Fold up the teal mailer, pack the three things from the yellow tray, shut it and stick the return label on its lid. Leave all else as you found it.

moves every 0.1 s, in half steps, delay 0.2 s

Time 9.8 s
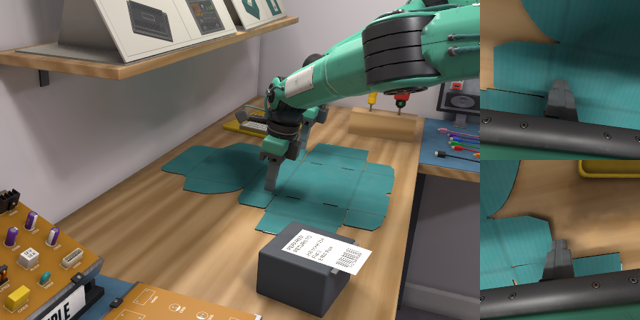C521 R545611572488599507537498593000e630518596 L519613504487599504535501594000e554525421

R480456453491498505500
R476464443489498506500e488488497
R472480432487498505500e477490492
R473498430487498505500e473500488 L503530499
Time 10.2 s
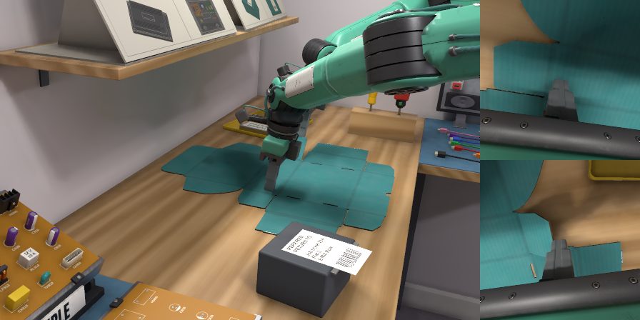C521 R543601567486599504536501593000e631515597 L519613504487599504535500594000e555525421

R474504437487500505500e477508487
R476512441487500505500e478514486
R478526446489498504500
R480538451489498504500
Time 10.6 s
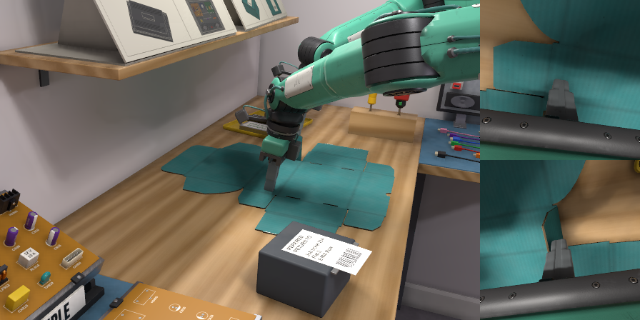C521 R537600553483598495535511593000e625515594 L519613504487599505535500594000e554526420

R485548460489498504500
R489548471491498505500
R494540484
R497528492 L502526496
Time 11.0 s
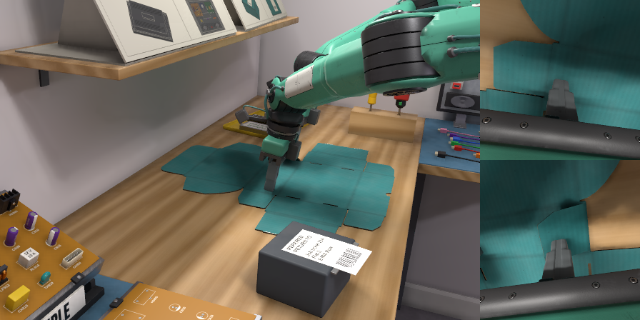C521 R533608544480597487533519592000e621520591 L519613504487599505535500594000e554525420

R498522499 L502506496
R500526500 L499486488
R500528500 L488476459e477472459
L471476425e469468429
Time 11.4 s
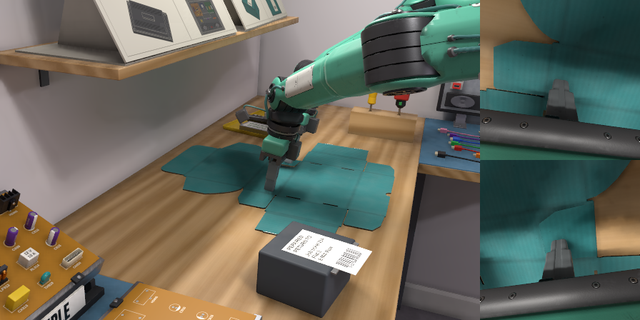C521 R533612542479597485533521592000e620523590 L520613504487599505535500594000e554525420

L462492406e471478414
R500528500 L463506404e478490418
L470516422e487498437
L477520444e493502457
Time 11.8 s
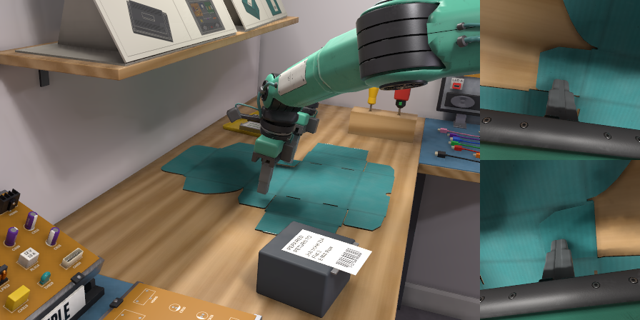C521 R533612542480597485533521592000e620523590 L514609489487599505535500594000e549521407

L488526473
L498526495
L506518516498502499500
L510506527
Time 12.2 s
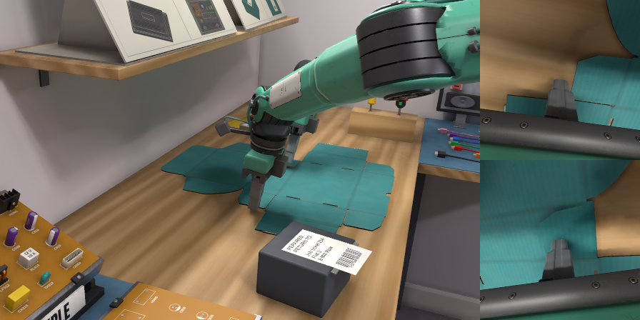C521 R533612542480597485533521592000e620523590 L510613479487599505535500594000e547521397

L508500521500502500500
L503492512
L505480513
L507468519
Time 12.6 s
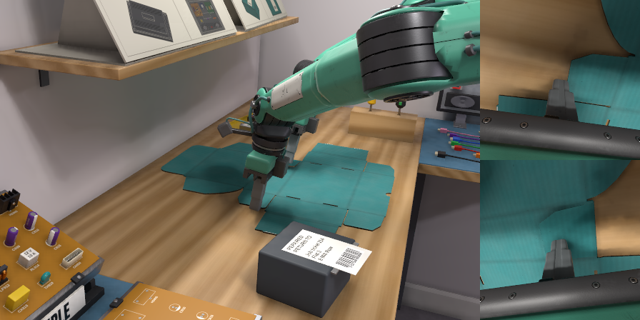C521 R533612542480597486533521592000e620523590 L511613481487599504536501593000e548523400

L511460525
L513456534505502498500e497472507
L519458546511502496500e498476510
L523466556513502495500
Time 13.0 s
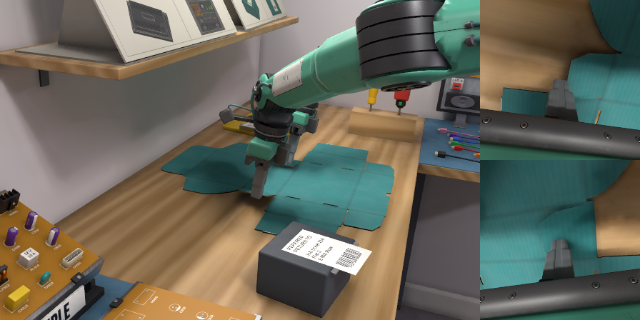C521 R533612542480597486533520592000e620523590 L511606483486599504536502593000e547519400

L526482567513502495500
L529500571511502494500
R500528500500500500500 L524508564511502494500
L522514558513502495500
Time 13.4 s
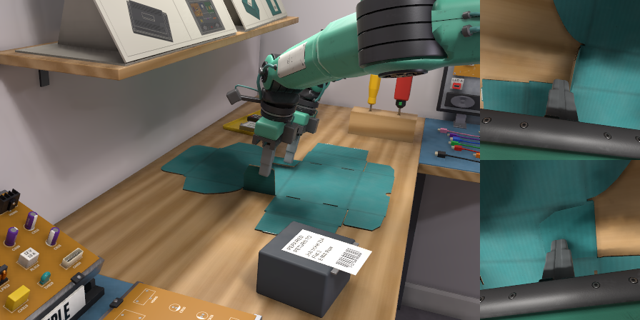C521 R533612542480597486533521592000e620523589 L516599494489599511538494592000e547516403

L520528553512502497500e513522534
L520538549511502496500
L516546538511502496500
L510550527511500496500
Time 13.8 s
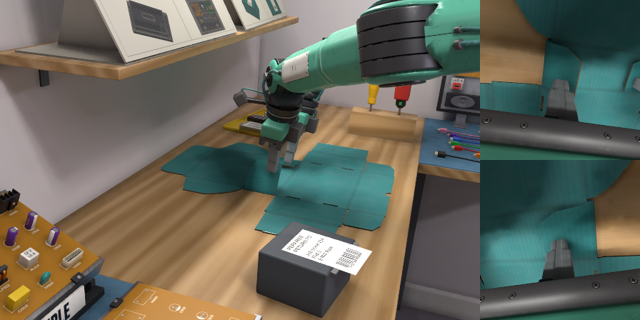C521 R533612542480597485533521592000e620523590 L520603506493598519538485591000e550521411

L505540513
L502528505
L499524502
L500526500
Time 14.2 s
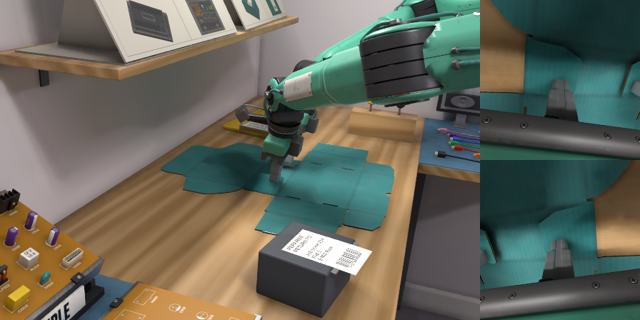C521 R533612542480597485533521592000e620523590 L522611511495597524538479590000e553528415

L500528500
hold
hold
R505486498503500497500 L505484498494500499500e493476501
R515446496505500494500 L514446493490500498500e484448493
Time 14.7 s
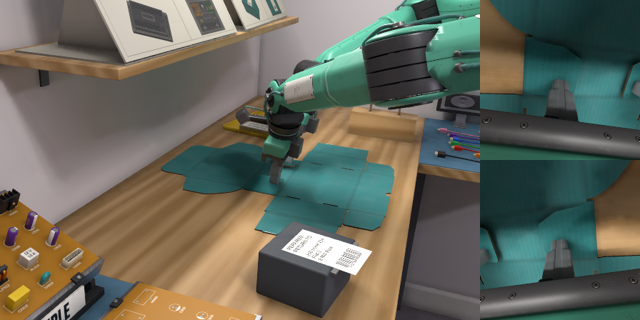C521 R533612542480597485533521592000e620523589 L522611511495597525538479590000e554529415

R541426501505500494500 L538426480490500498500
R576434506507502494500 L567436458489500499500
R599464514508502493500 L587464445487500499500
R601490520506500492500 L590488442488500497500e486474463
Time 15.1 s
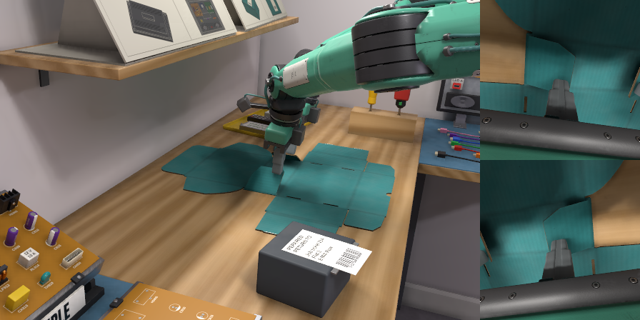C521 R536604543483598488534517593000e622518592 L525603510497598519538483591000e551521413

R602504522504500491500 L588504441488498497500e489478466
R604506523504500491500 L590510442488498497500e492484474
R604508523507500490500 L591518445488500497500
R603514525507500490500 L592530448488500497500
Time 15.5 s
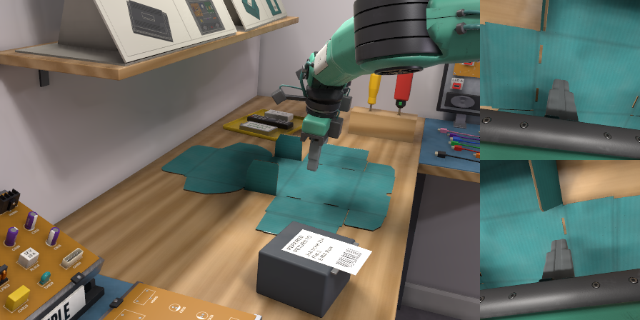C521 R557599547488599492535511593000e636514599 L543599499497599511537491592000e547515405

R599524528506502492500 L583548454488500497500
R595532533506502492500 L571558464489500495500
R587548527506500492500 L542542480493500497500e506518511
R576558517504500491500 L516520490
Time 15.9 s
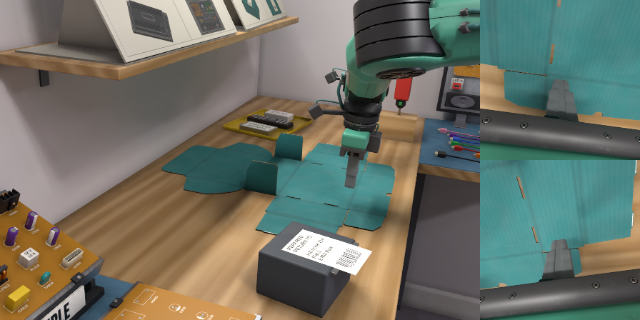C521 R578601552494600497536505593000e652512604 L562605488499600503537498593000e547517402

R546550506502500495500 L502514496
R517536501 L501524498
R501524498 L501532498
R499518497e486500498 L501532498
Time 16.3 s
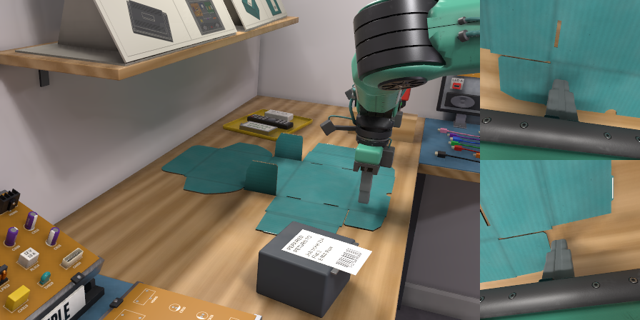C521 R593612557500600500537501593000e659513605 L567611486500600500537500593000e548520403

R501510498 L503520499
hold
L503522499
hold
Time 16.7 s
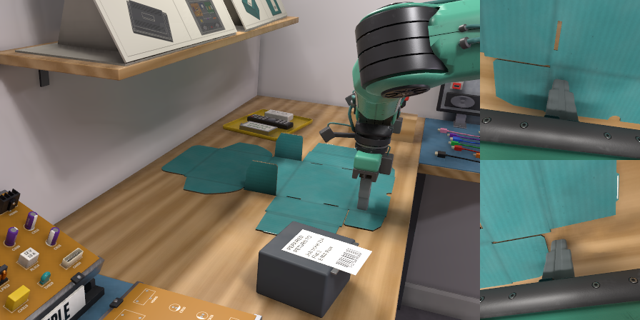C521 R593615557499600500536500593000e657513605 L567614486500600500537500593000e549522403

R500506496
R498504486
R493500477
R493496477
R496490489
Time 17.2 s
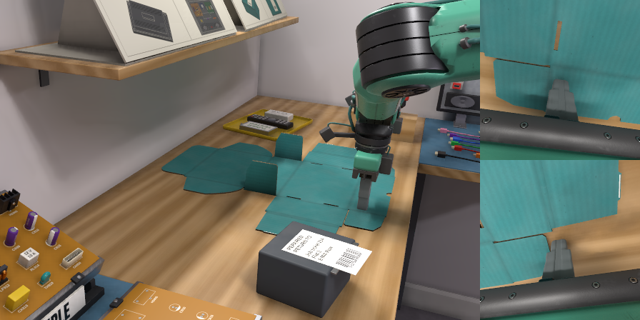C521 R593615555500600500536500593000e657514605 L567614486500600500537501593000e549522404

R494478489
R494466484
R491456476
R486454467495500502500
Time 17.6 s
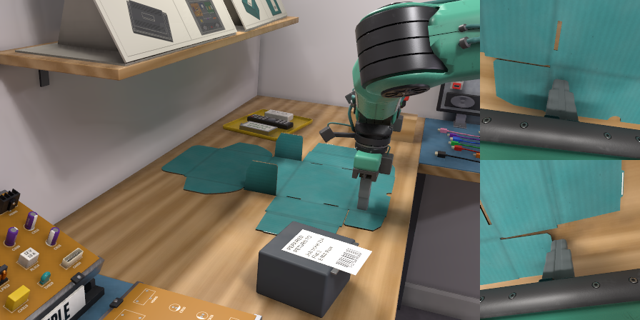C521 R593612554500600501537499593000e656514605 L567614486500600499537501593000e549522404

R481456456491500505500
R477464445489500506500
R473480435487500505500
R473494435487500505500
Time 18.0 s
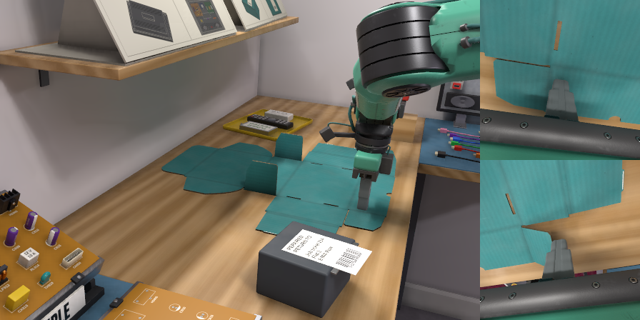C521 R591601549499600499537502593000e656511605 L567614486499600499537501593000e549522404

R475502438489500506500
R479512440489500506500e461512489
R480526443487500505500e460516486
R481538450489500504500
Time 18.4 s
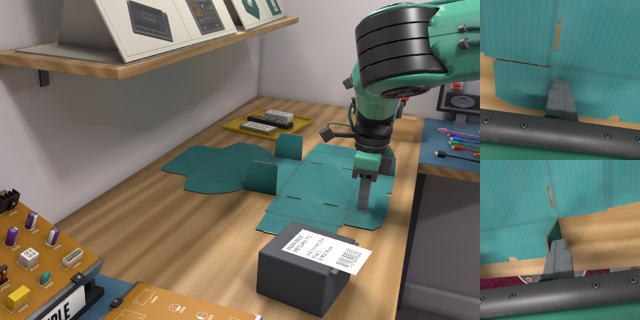C521 R585600535496599490536511593000e649514603 L567614486500600500537500593000e549522404

R484548462489500504500
R490548473491500505500
R495538487495500502500
R499528493 L503518499
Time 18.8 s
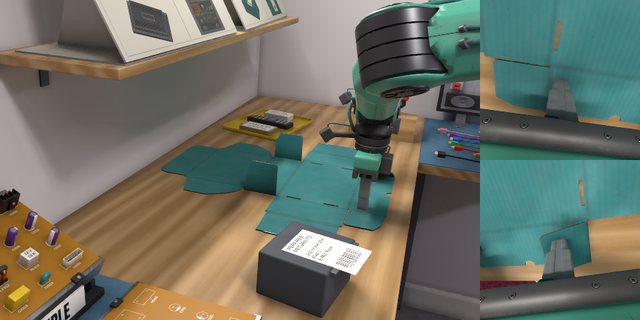C521 R581608526493598482536519591000e642518601 L567614486500600500537500593000e549522404

R499524497 L501500498
R501524498 L498482490
R501524498 L484472462
L469478429e482464428
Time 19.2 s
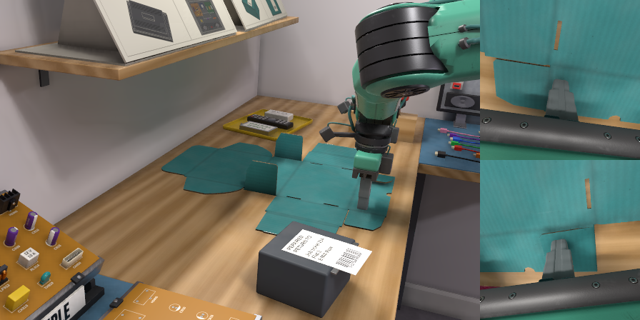C521 R581612525492598480536521591000e641521599 L567613486500600500537500593000e549522404

L462494406
L463506404
L470514420
L479518444
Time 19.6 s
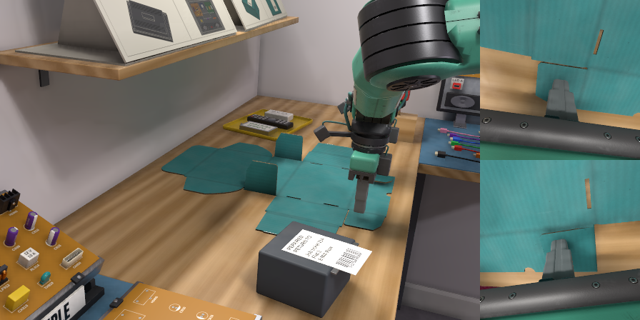C521 R581612525492598480536521591000e641521599 L561609471500600500537500593000e546517391

L489526471
L498526495e501506503
L506516516e499502522
L510504527
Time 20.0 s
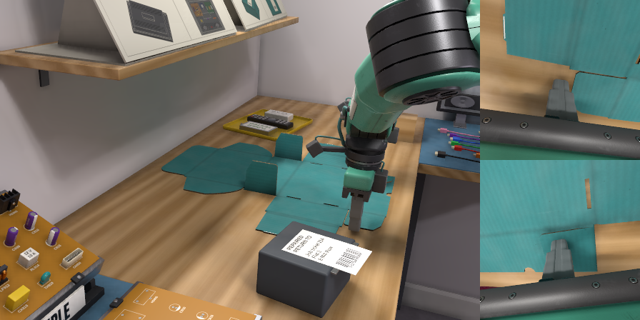C521 R581612525492598481536521591000e641521600 L557613461500600500537500593000e546517379

L507496519
L506490511
L505478513
L506468516
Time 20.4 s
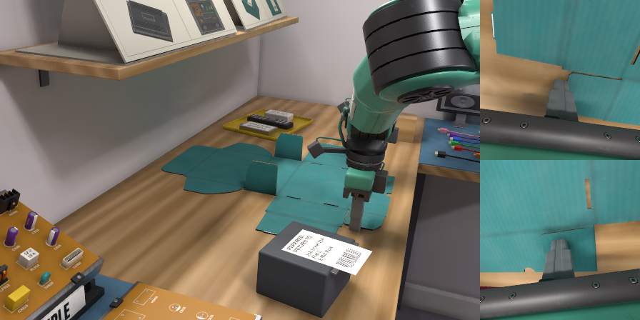C521 R581612525493598481536521591000e641521599 L558614463500600499536501593000e546518382

L509458524
L512454532505500498500
L518458543511500496500e497476516
L520466553513500495500e498484519
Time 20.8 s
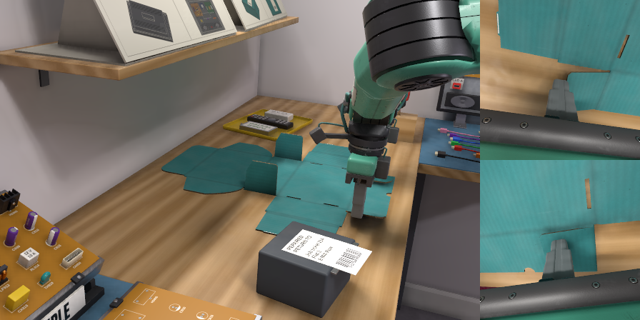C521 R581612525493598481536520591000e641521599 L559606465500600499536501593000e545515383

L525482562513502495500e501504527
L526500567513502495500e503518532
L526518567513500495500
L524520564512500497500
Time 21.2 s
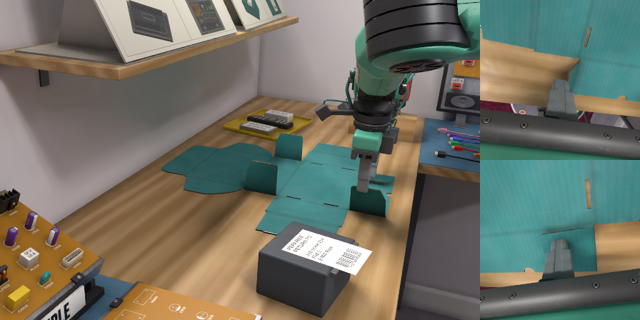C521 R581612525492598481536521591000e640521599 L563598476502600506536493593000e545511387

L523524556512500497500
L520536549511500494500
L516546536511500496500
L511548525510500498500e509532513
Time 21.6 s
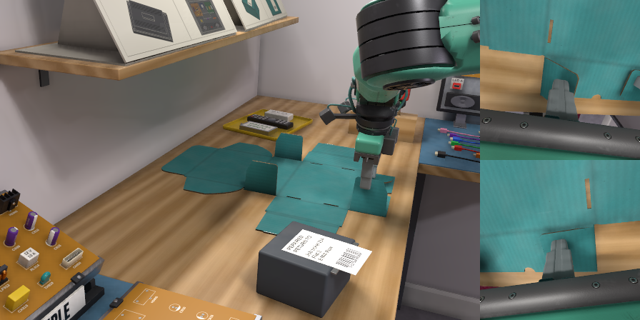C521 R581612525492598480536521591000e641521600 L568603489505599514536485592000e546518395

L508540512e507520510
L502528505503500499500
L502524501
L500524500
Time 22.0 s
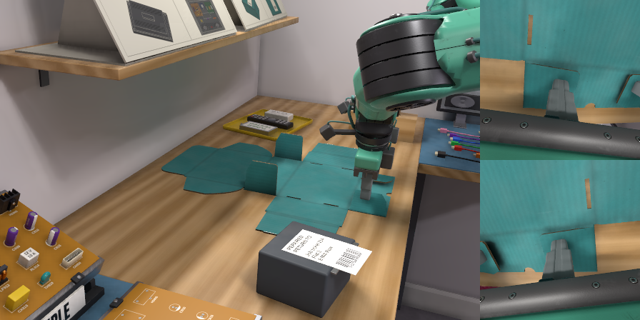C521 R581612525492598480536521591000e641521599 L570611493507598519536480591000e548525398

hold
hold
R501508498 L496498498500508500500
R501490498500504500500 L494472499499520502500
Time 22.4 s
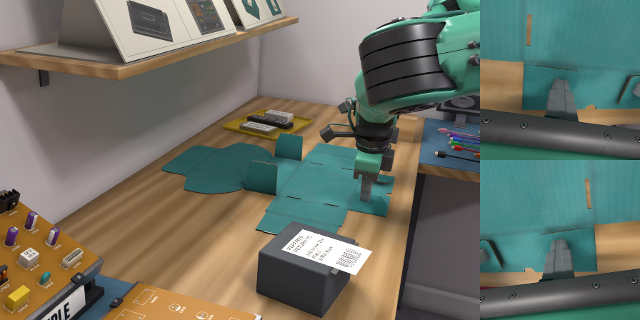C521 R581612525492598481536521591000e640521599 L570612493507598520535479591000e549526398

R501472498502528496500 L486448502499540506500
R503458497502554495540 L486438502499558511540e489442510
R506456496506568492540e499486502 L472450505499566511540e491448516
R503458497506572492540e493486501 L454468510499568511540
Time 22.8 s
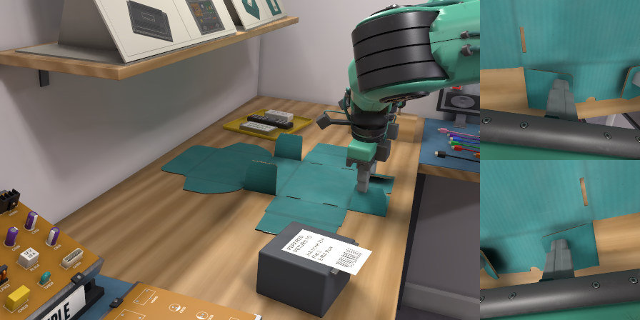C521 R581609525492598482548519586000e641521600 L567605494508598517554481582000e548522398

R501460498504572491540 L440486512499568511540
R502462501504572491540 L439500514499568511540
R507462508504572491524 L438506516499568511540
R514466513504572491500 L441514515499568511540
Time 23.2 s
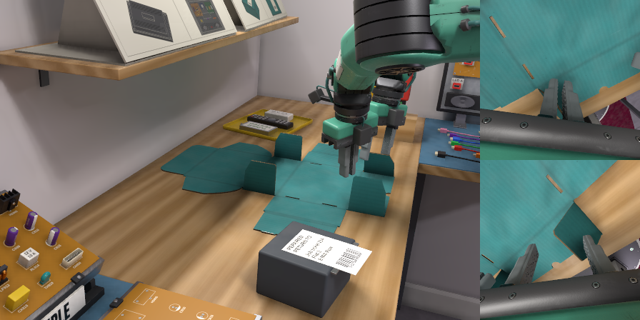C521 R581599525491599490585513551074e641519600 L557599496508599513588487546018e547514402

R519476520505572489500 L446526513499568513540e510510531
R521484525505572489500 L453538511500568513540e511516534
R523492531504572491500 L457546511501568512522e513520534
R523496531504566491500 L463550509499562511500
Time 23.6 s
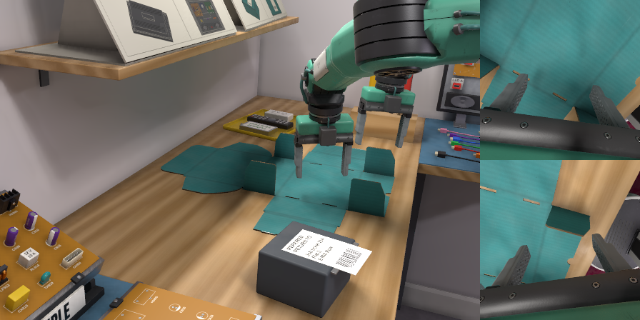C521 R584593529495600497600505501088e643518601 L545602500506600508600494499097e548516407

R516498518502542495500 L480544506500540509500
R508502506 L494538499500516504500
R503512499 L499536497
R503520499 L501540498
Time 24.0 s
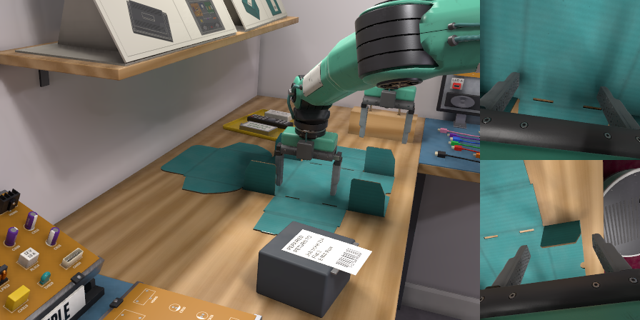C521 R588591534500600500593500464088e647516602 L539612502503600506593500464110e551521413

R502516501 L503536499
hold
L503536497
hold
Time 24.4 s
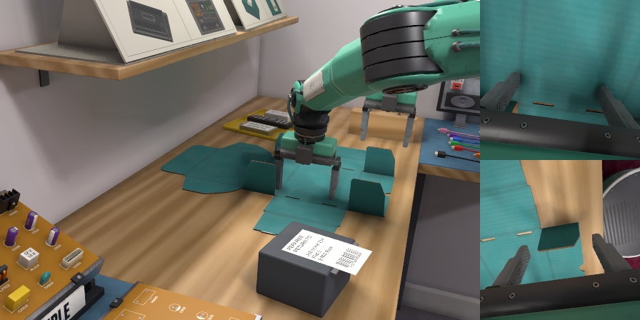C521 R589594534499600500593500464088e647517602 L539613502502600506593500463109e552524415

hold
hold
R498502499
R496502498
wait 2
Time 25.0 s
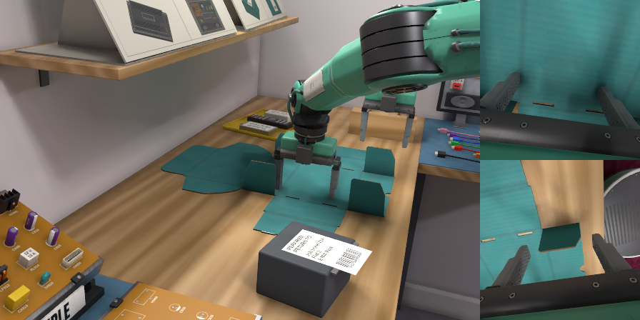C521 R588594534500600500593500464088e647517602 L539613502502600505593500463109e552524415

hold
R496528494
R495552491
R497564492e482518492
R497554497500502500496e485512493
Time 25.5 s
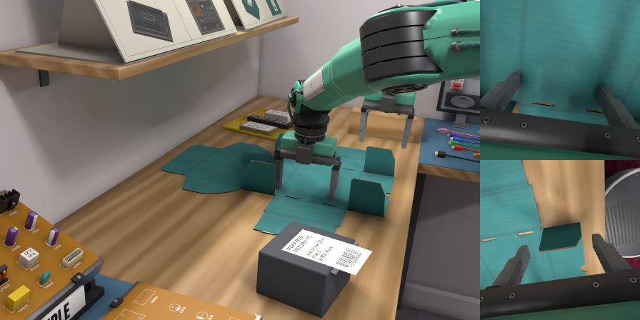C521 R588596534499600500593501464088e646518602 L539613502502600505593500463109e552524415

R492534503e490510493
R484510506500502500500
R481488507500502500500
R480474506
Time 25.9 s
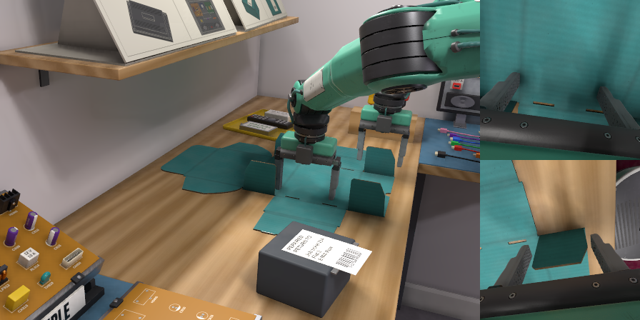C521 R587606533500600500593500463084e643522600 L539613502502600505593500463109e552524415

R472468509
R466466513
R458468516
R452472518
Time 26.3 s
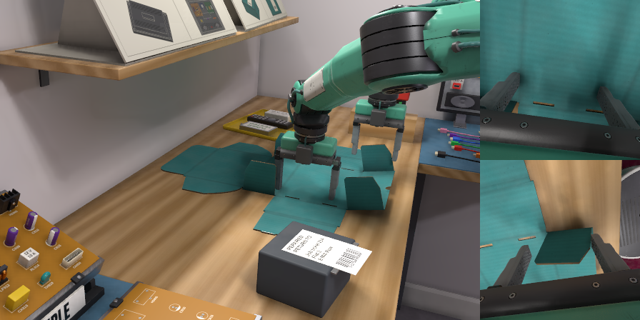C521 R583602535500600500593499462085e643521600 L539613502502600505593500463109e552524415

R450480519
R447488520
R446496522
R450502517
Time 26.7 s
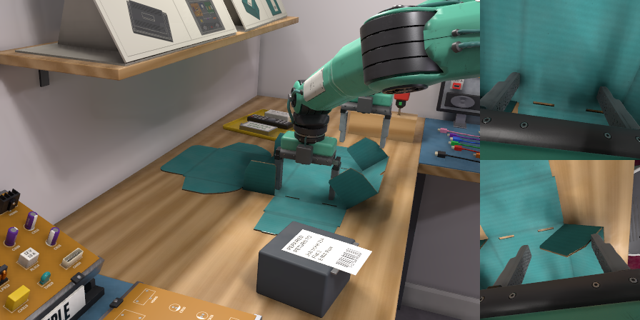C521 R575595538501600499593499462085e640518600 L539613502502600505593500464109e552524415

R473498492496500505500
R501494465488500508500 L503536497
R539504448
R568522443e519506507
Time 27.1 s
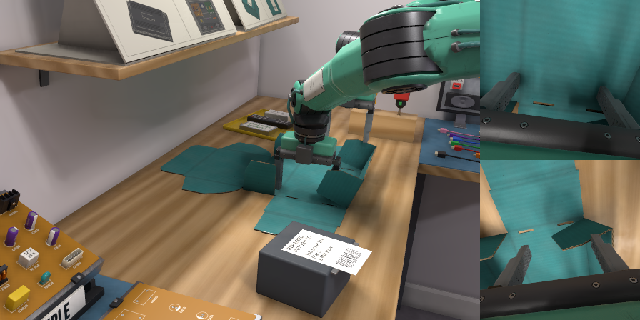C521 R567594540500600498593499463084e636518598 L539613502502600505593500464109e552524415

R576540449e516512503
R567554460e516518503
R543568478
R517574492
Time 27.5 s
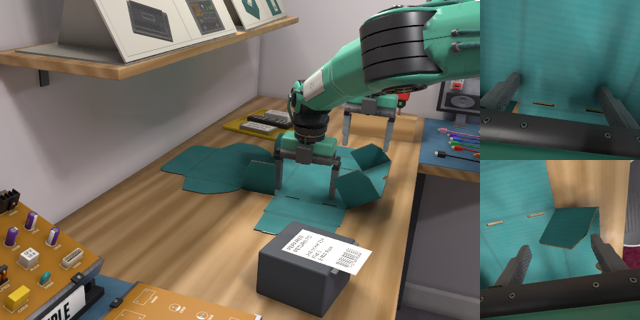C521 R578597529497600494593500462084e639520599 L539613502502600505593500464109e552524415

R489542504
R471504511500500500491
R463476514
R458470516
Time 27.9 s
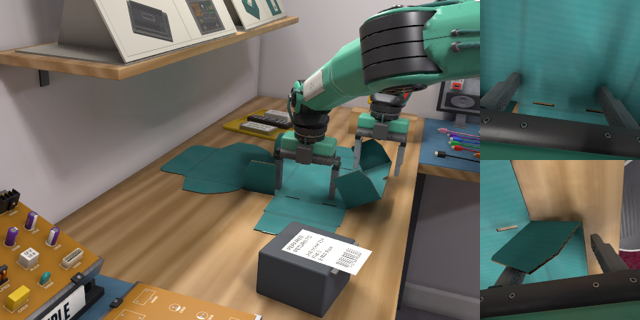C521 R583609526498600494593500462084e640526598 L539613502502600505593500464109e552524415

R451478520
R446488522
R449502521
R457516518
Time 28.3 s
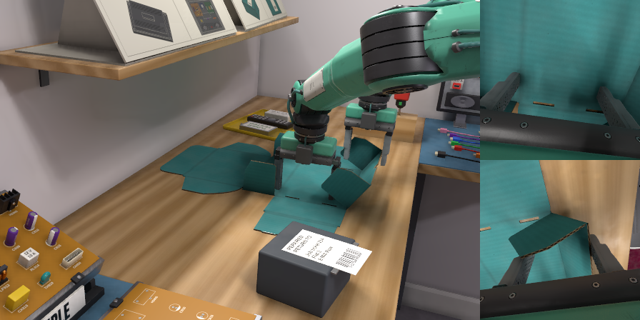C521 R576604529498600494593500463076e638523598 L539613502502600505593500464109e552524415

R473542512
R487564505e487518490
R497568501e490522489
R499560502e493520490
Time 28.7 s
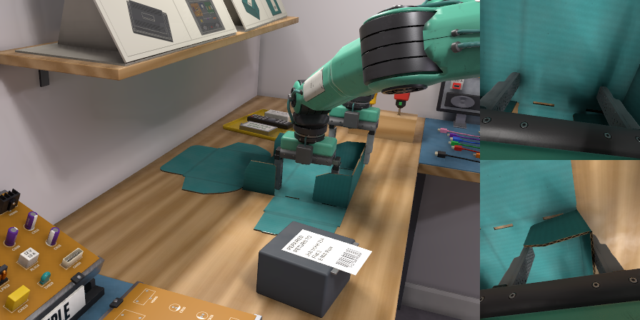C521 R568606533498600494593500462075e634525596 L539613502502600505593500464109e552524415

R498538499e496514494
R500536500e495510496
hold
hold
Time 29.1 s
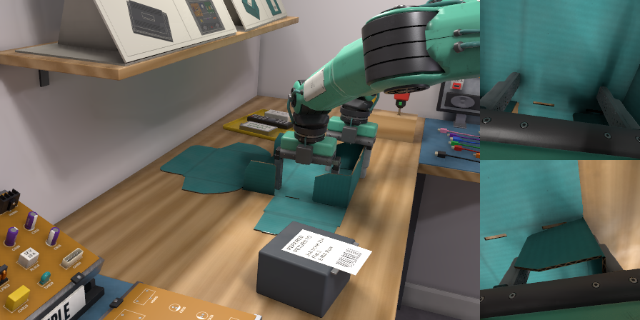C521 R567614533495600495593503462074e633528595 L539613502502600506593500464109e552524415

L495506502501502503479
L481478509501500507500e493470501
L451466521501500512500e498466519
L429472529501500512500e507480532
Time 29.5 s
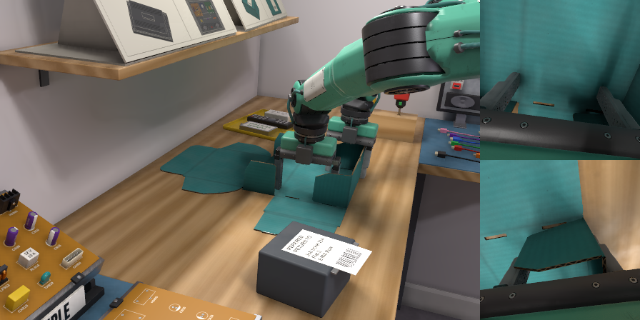C521 R567614533495600495593503462074e633527595 L539613502502600505593500464109e552524415

L418484531499500511500e516496542
L418492522499500511500e516500538
L430498485499500511500e499494502
L445506453499500511500e484490468
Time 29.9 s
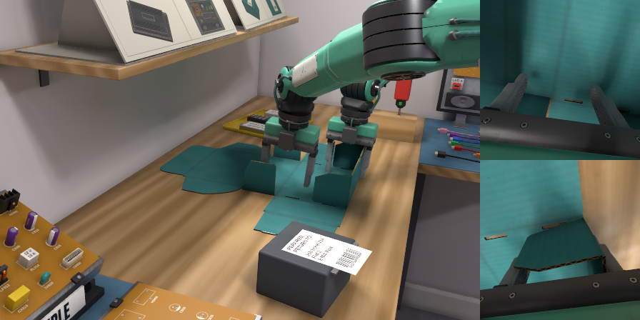C521 R567614533495600496593503462074e633527595 L526607507494600505593508464088e554520422

L467508456
L488506483
hold
hold
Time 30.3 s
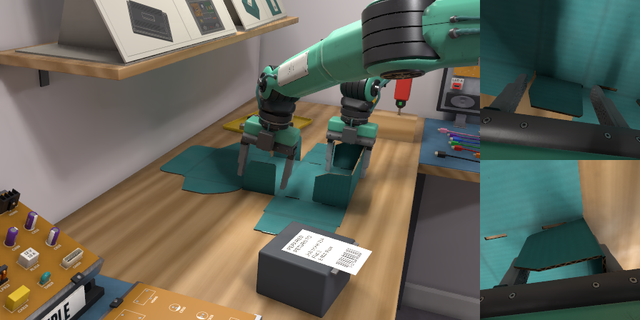C521 R567614533495600496593503462074e633527595 L514607501487599505592514464088e552520419

hold
hold
hold
L496506500
hold
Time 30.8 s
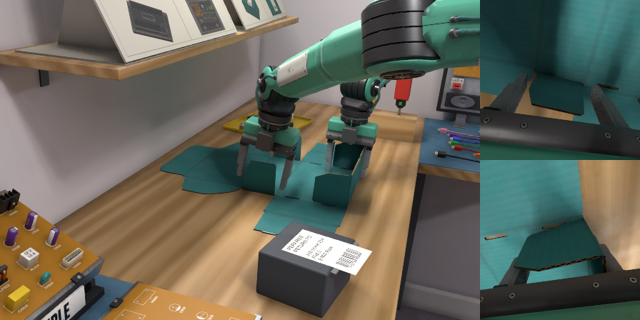C521 R567614533495600496593503462074e633527595 L514607501487599505592514464088e552520419

L497506501
hold
hold
L507504494500500500497
L516502490
